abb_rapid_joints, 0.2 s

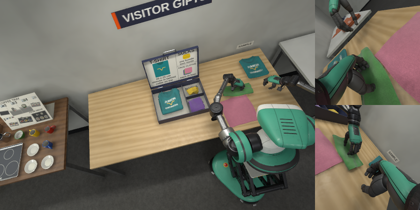R joints 73 84 -54 124 79 -57 18, 505 -265 915, 7 3 -100, 91 40 8, 29, tips 15 25 124, 21 68 125, 4 69 125, -12 69 121, -28 70 109. L joints 95 8 -85 50 115 -69 -65, 594 -71 824, 0 -1 -100, 19 98 -1, 54, tips 15 -12 124, 21 -81 126, 4 -81 125, -13 -81 121, -28 -84 109. Torso joints 166. Base. Camera -147 583 2270, 48 4 -87, -21 -96 -16
T_ROB_R: MoveAbsJ [72.9,83.9,-53.8,123.9,79.0,-57.0,18.2], vmax, fine, tool0;
T_ROB_R: g_MoveTo 28.6;
T_ROB_R: Set_thumb [15.0,25.0,124.2];
T_ROB_R: Set_index [21.0,68.3,125.2];
T_ROB_R: Set_middle [3.7,68.9,125.1];
T_ROB_R: Set_ring [-12.4,68.6,121.4];
T_ROB_R: Set_little [-27.7,70.3,109.3];
T_ROB_L: MoveAbsJ [95.0,7.5,-85.4,50.2,115.0,-69.2,-65.5], vmax, fine, tool0;
T_ROB_L: g_MoveTo 53.7;
T_ROB_L: Set_thumb [15.1,-12.4,124.3];
T_ROB_L: Set_index [21.1,-81.1,125.5];
T_ROB_L: Set_middle [3.9,-81.1,125.3];
T_ROB_L: Set_ring [-12.9,-81.4,121.2];
T_ROB_L: Set_little [-28.0,-84.1,109.3];
Set_torso [166.1];
Set_base [0.0,0.0,0.0];

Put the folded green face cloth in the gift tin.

T_ROB_R: g_MoveTo 28.8;
T_ROB_R: Set_thumb [14.9,25.0,124.1];
T_ROB_R: Set_index [20.8,68.8,125.3];
T_ROB_R: Set_middle [4.4,69.6,124.5];
T_ROB_R: Set_ring [-12.5,68.5,121.4];
T_ROB_R: Set_little [-27.7,70.5,109.3];
T_ROB_L: MoveAbsJ [94.5,7.3,-85.4,49.7,114.8,-68.9,-65.9], vmax, fine, tool0;
T_ROB_L: g_MoveTo 53.8;
T_ROB_L: Set_thumb [15.2,-12.7,124.3];
T_ROB_L: Set_index [21.0,-80.9,125.5];
T_ROB_L: Set_middle [3.9,-81.2,125.3];
T_ROB_L: Set_ring [-12.9,-81.6,121.2];
T_ROB_L: Set_little [-28.0,-84.2,109.3];
Set_base [0.0,-0.1,0.0];
